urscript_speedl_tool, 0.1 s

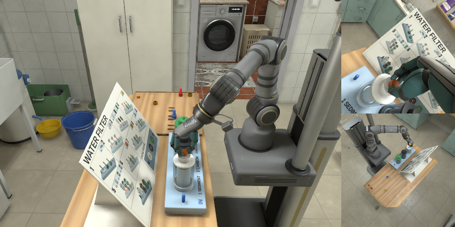R 41 506 574, 1 100 -1, -99 1 -13, 11, tips 12 26 104, 20 50 105, 5 51 105. Base. Camera 684, 0 55 84, 100 0 0

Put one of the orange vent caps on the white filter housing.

speedl(in_tool([-0.005, 0.002, -0.008, 0.00, 0.00, -0.03]), a=5)
rq_move(214)
set_thumb([0.000, 0.000, 0.000])
set_index([0.002, 0.015, 0.000])
set_middle([0.000, 0.016, 0.001])
set_base([0.000, 0.000, 0.00])
